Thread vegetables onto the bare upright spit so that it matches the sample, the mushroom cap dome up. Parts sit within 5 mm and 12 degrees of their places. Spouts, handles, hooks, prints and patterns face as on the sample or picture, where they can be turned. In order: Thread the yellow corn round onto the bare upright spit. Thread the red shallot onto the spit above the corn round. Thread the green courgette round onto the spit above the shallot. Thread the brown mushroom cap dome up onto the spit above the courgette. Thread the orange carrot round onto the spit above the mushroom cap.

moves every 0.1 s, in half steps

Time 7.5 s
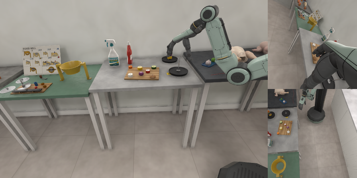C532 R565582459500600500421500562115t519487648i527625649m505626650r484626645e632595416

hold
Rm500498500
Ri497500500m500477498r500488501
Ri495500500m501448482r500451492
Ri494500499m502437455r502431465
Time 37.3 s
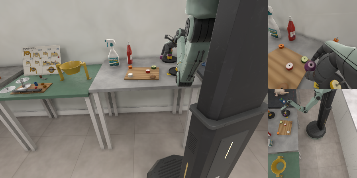C532 R559612547459591500501500600025t520526649i520585650m508554576r487552567e575618451

R592460508500498500500t501518496i502483496
R592460508t500516497i502484497
R593462509t501520496i503481496
R592468508t501523494i503477494m500500501r500499500
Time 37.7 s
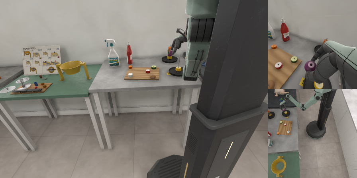C532 R579604549459591500500500600025t519525649i520586650m508554575r487552567e586612457

R586484507t502527493i504474492
R575498505498498499500t502530492i504470491
R553504505t503534490i506468489
R533504504501500498500t503535489i506466489
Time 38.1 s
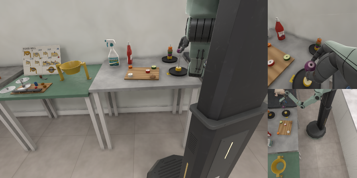C532 R594603550459591499499501600025t520526649i521585650m508554576r487552567e595607460

R513504501
R503502499t502532491i503470490
Rt502525494i502476493m500500499r500501500
Rt501517496i501483496m500500498r500501499
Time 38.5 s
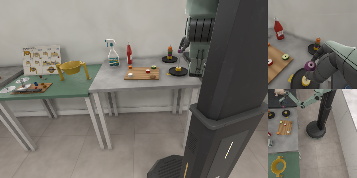C532 R595603551460591500499500600025t520526649i520585650m508554575r487552567e596607460

Rt501516497i502485497m500500499
R498504499
R498510499m500500501r500499501
R498514499
R500518500
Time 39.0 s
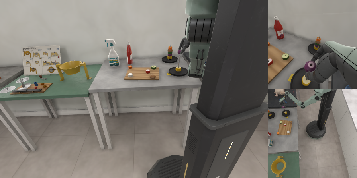C532 R595605550460591500499500600026t519525649i520585650m508554575r487552567e595608459

R500520500
R500524500
R500532500t501518496i503483496
R498546499t500522495i503479495
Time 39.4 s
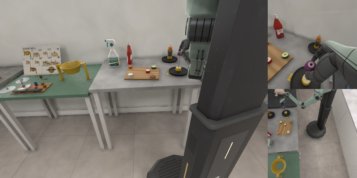C532 R595610550460591500499500600025t521525649i520585650m508554575r487552567e595610457

R498562499t500525494i504476494
R500576500t500529492i504472492
R498582499t501532491i505469491
R498580499t501535489i505466488
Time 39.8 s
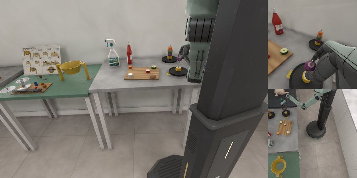C532 R595623550459591500499500600025t521526649i520585650m508554575r487552567e592614452

R498582499
R498580499
R498566499
R498548499
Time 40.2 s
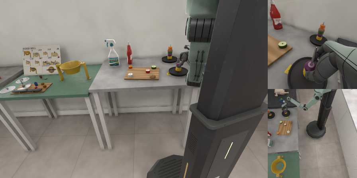C532 R595637550459591500499500600024t521526648i520585650m508554575r487552567e590618447

R498528499
R498522499
Rt502534490i506466489
hold
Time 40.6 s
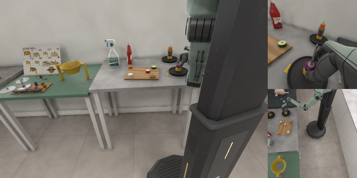C532 R595638551459591500499499600025t522526648i520585650m508554575r487552567e590618447

R498520499t501527493i504474493
R496512500t499509498i500491498
R496506500t499500500i499500500
R496502500t499499500i499500500
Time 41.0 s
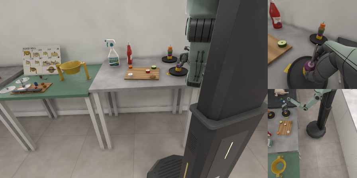C532 R595638551459591500499500600026t522525648i520586650m508554575r487552567e590618447

R498500499i499500500
Rt500499500i500501500
R500498500t500498500i500502500
R504488500t499493500i500507500m500499504r500499503
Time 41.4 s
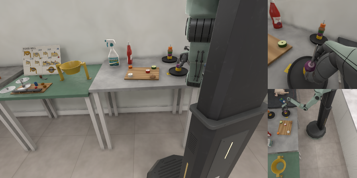C532 R595637550460591500499500600030t522522648i519589650m508554576r487551567e590618447

R512474500t498491500i500511500m500498508r500499506
R517452499i500508500m500498509r500499506
R520432498m500500508r500499507
R514414500m500500506r500499506
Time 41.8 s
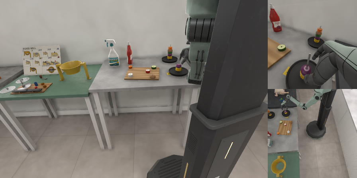C532 R599625550460591500500500600042t520514649i519598650m508552586r487550576e593615450

R499410502t500501500i500499500r500499505
R460422503
R424442504r500499501
R406458507m500500501
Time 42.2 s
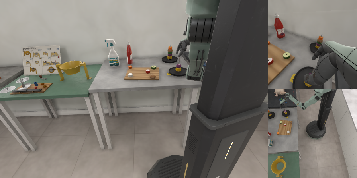C532 R588610551460592500500500600040t520515649i519597650m508552589r487548580e592611456

R401470511499502502500
R401488518
R403504526
R411524536
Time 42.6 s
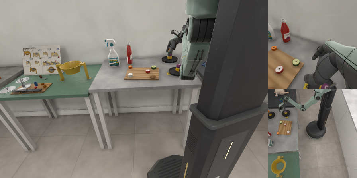C532 R566608555459591500501501600040t520515649i519597650m508552590r487548580e582611459

R417542545
R427554548
R435562551
R440568550503502499500
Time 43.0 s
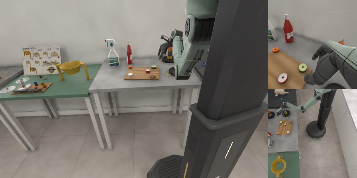C532 R550620566459591499500501600040t520515649i519597650m508552590r487548580e573611461

R444570547
R455572538
R468568527
R486552515502502501500
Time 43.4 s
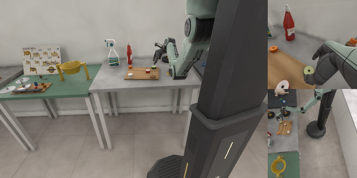C532 R541635573459591500501501600040t520515649i519597650m508552590r487548580e568611461

R497534505
R502518501
hold
hold
R500500500
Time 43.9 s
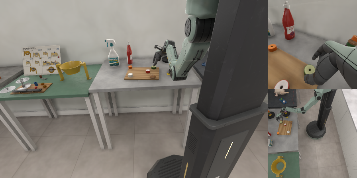C532 R541638574459591500501500600040t520515649i519597650m508552590r487548580e568612460

R500502500
R500510500
R500522500t499501500i500498500
R500532500t500504500i501496500m500500499
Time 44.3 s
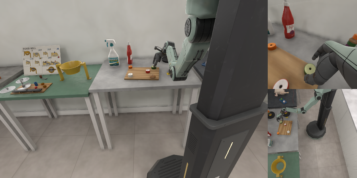C532 R541642574459591500501500600039t520516649i519596650m508552590r487548580e568612460

R500536500t500501500i500499500m500501500
R500530500t500504500i500497500
R500520500t500506500i500494500
R500510500t500509500i500491500
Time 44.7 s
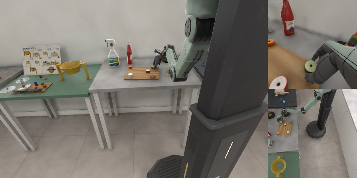C532 R541648574459591500501500600031t519521649i520590650m508553590r487548580e568613459

Rt500510500i500490500
R500500500t500501500i500497500
Rt501509498i502489498m500499497r500500498
R500498500t502518496i503481495m500499496r500500496
R500484500t502522495i503479495m500500496
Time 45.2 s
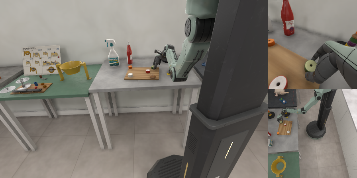C532 R541648574459591500501500600027t520524648i520587650m508552587r487548577e568613459

R501466498t501524495i502478495m500500496r500500496
R510446495m500500496r500500497
R523430491i503478495m500500496r500500497
R542426482m500500496r500501497
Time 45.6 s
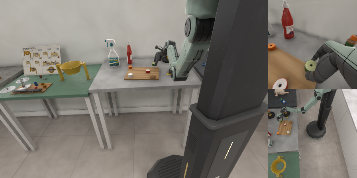C532 R543637573459591501502500600025t520525648i519586650m508552582r487548573e569612460

R559430474
R570436468500498500500m500500496r500501497
R576440465
R576444465m500501498r500501498
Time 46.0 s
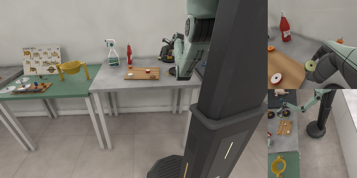C532 R558622566459591502501499600025t520525648i520586650m508553577r487550569e576612459

R576444465497498501500
R578444467m500501499r500502498
R578444467
R579448465
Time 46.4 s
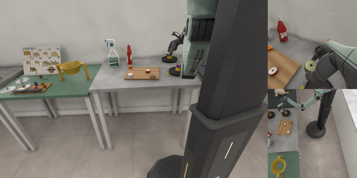C532 R575610559459591501501499600025t520525648i520586650m508554576r487552567e585610461

R579456465498498499500
R574474466
R566490471
R550502477
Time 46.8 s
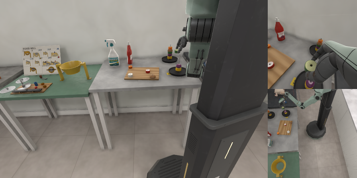C532 R591604552459591500500500600025t520525648i520586650m508554576r487552567e593608460

R530504486
R513504494
R503502499
hold
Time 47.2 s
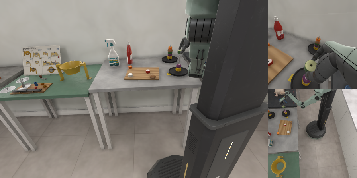C532 R595604550459591500500500600025t520525648i520586650m508554576r487552567e596608459

hold
R498504499
R497510501
R497514501
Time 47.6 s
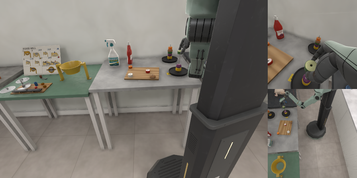C532 R595606550459591500500500600025t520525648i520586650m508554576r487552567e595608459

R499516502
R500520500
R500524500
R500532500
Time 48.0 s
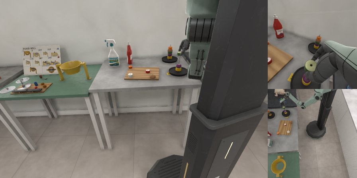C532 R595609550459591500500500600025t521525648i520585650m508554576r487552567e595610457

R498548499
R500566500
R500580500t498522495
R498586499
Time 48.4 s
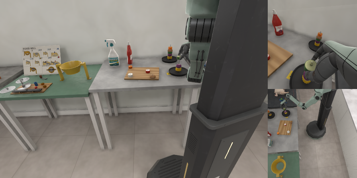C532 R595620550459591501500499600025t522525648i520585650m508554576r487552567e593613453

R498584499
R498572499
R498556499
R498538499
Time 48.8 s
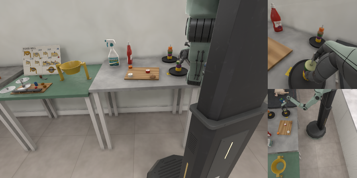C532 R595630550459591500500499600025t522526648i520585650m508554576r487552567e591616449

Rt496522495
hold
hold
R498522499t497524494i504476494
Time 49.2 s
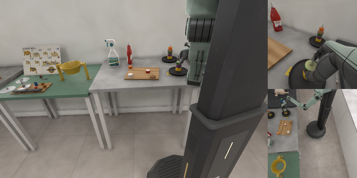C532 R595631550459591501500499600025t521526648i520585650m508554576r487552567e591616449

R498528499
hold
Rt501524494
R497524501
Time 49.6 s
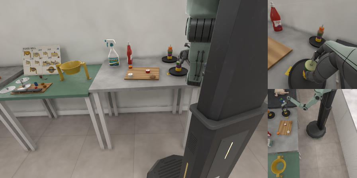C532 R595631550459591501500499600025t522526648i521585650m508554576r487552567e591617449

hold
R497522501t499518496i501482496
R497514501t499506499i500494499
R497508501t499500500i500501500
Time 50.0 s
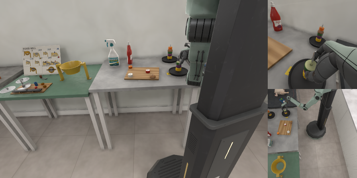C532 R595631550459591500500500600026t522525648i521586650m508554576r487552567e591617449

R497504501t499500500
R498502499t499500500
R498500499i501500500
R500498500t500498500i500502500
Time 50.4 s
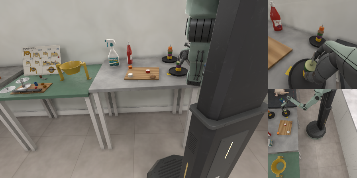C532 R595631550460591500500500600029t522523648i521589650m508554576r487552567e591617449

R507492500t500494500i500507500m500499504r500498504
R517480499t499489500i499511500m500499507r500497507
R532462499t498492500m500500507r500497508
R536448495i499504500m500500507r500499507
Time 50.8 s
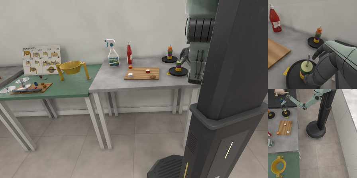C532 R600625550460591500500500600044t520513648i520599650m508553583r487548575e593615451

R500440488m500500506r500500505
R452436482m500500505r500500503
R421442479500498500500r500500502
R410452478
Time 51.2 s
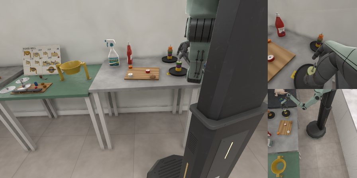C532 R589612546460592500500500600045t520512648i520600650m508553589r487548579e592614453

R406462476
R406472476
R405490475
R402510471
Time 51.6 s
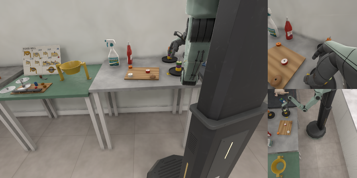C532 R568608540460592500500500600045t520512648i520599650m508553589r487548580e582617451

R405528471
R412542470
R418552472
R421558471
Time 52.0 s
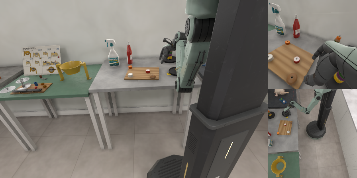C532 R549617533460591500499500600045t520513648i520599650m508553589r487548580e572623441

R423562472
R429566474
R445568479
R462566485
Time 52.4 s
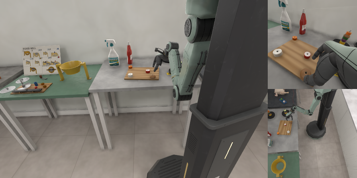C532 R535632528460592500499500600045t520513648i520599650m508553589r487548580e567629428

R478550493
R490532496
R498516499
R500506500
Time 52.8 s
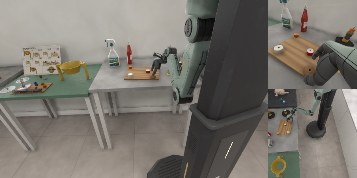C532 R533638527459591500499500600045t520513648i520599650m508553589r487548580e566630422

hold
hold
R500512500
R500526500t500502500i500498500
R500536500t500505500i500496500
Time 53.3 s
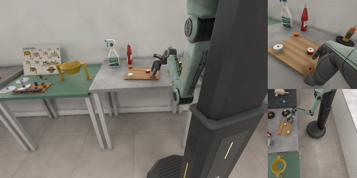C532 R533641527459591500499500600044t520513648i520599650m508553589r487548580e566630421

R501542498t500502500i500499500
R501536498t500504500i500497500
R500524500t500506500i500494500
R500512500t500509500i500491500
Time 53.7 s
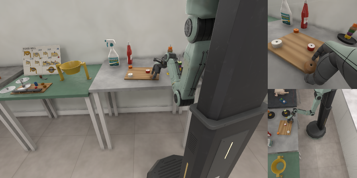C532 R533649527459591500499500600036t520518648i520594650m508553589r487548580e567631418

R500504500t500511500i500490500
Rt500499500i500499500
Rt500504499i500492499m500500499r500500499
R501502498t501512498i502485497m500500496r500500496
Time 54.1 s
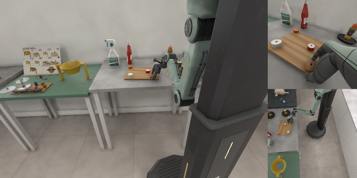C532 R533649527459591500499499600031t520522648i520591650m508553588r487548579e567631418

R501488498t501518497i502481496
R503466499i502483497m500500496r500500496
R513440506t502520496i502482497m500500496r500500497
R529426511m500500496r500500497
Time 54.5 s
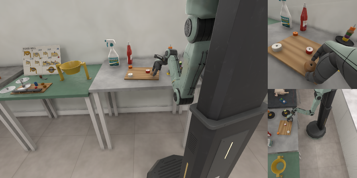C532 R535639528459591500499500600028t520524648i520588649m508553583r487549574e567630421

R552426519m500500496r500501497
R571432526t501518497m500500496r500501497
R583440529
R585444530m500500497r500501497
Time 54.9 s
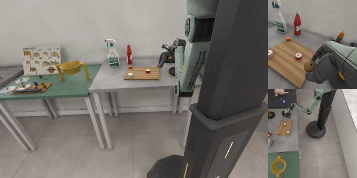C532 R551625534459591500499500600028t519524648i520588650m508553578r487550570e571627433

R585446530
R585444530m500501498r500501498
R585444530
R585444530
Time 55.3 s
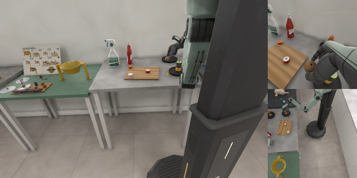C532 R570613541459591500499500600028t519524648i520588650m508554576r487551568e580620447

R588448530
R586456528
R582472528
R574490525
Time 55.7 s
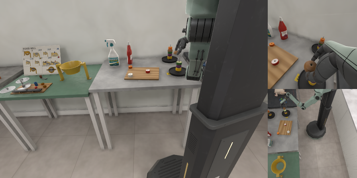C532 R588605547459591499499500600028t519524648i520588650m508554576r487551568e591611457

R555502518
R535506513
R515504507
hold
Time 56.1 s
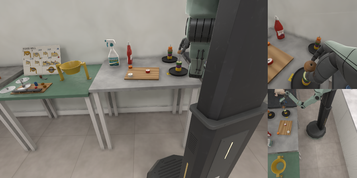C532 R595606550459591499499500600028t519524648i520588650m508554576r487551568e596608459

hold
hold
hold
R500504500
R499508502t503518497r500501499
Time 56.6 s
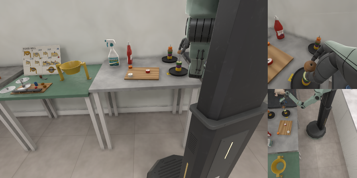C532 R595606550459591500499500600028t519524648i520588650m508554576r487551568e595609458

R499512502
R497516501
R498522499
R500526500
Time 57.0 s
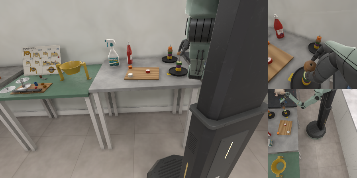C532 R595609550459591500499500600028t521524649i520588650m508554576r487552567e595610457

R500532500
R500544500
R498550499t500518496
R498552499
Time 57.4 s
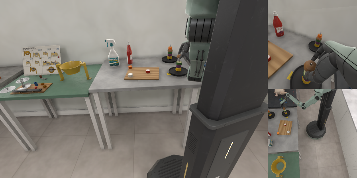C532 R595616550459591500499500600028t521524649i520588650m508554576r487552567e593612454

R498552499
R498550499
R500548500
R499540502
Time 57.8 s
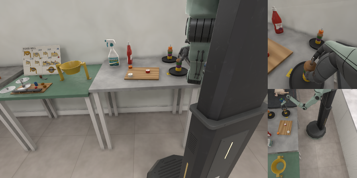C532 R595626550459591500499500600028t521524648i520588650m508554576r487552567e592615451

R498526499
R498518499
Rt498518497
hold
Rt498513498i501487498
R497512501t499504499i500496499
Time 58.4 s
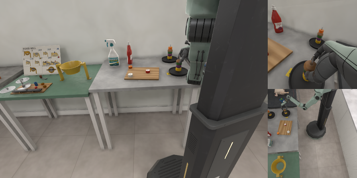C532 R595627550459591501499499600027t522524648i520588649m508554576r487552567e592615450

R497506501t500499500i500501500
R498504499
R498502499
Rt501500500i500501500
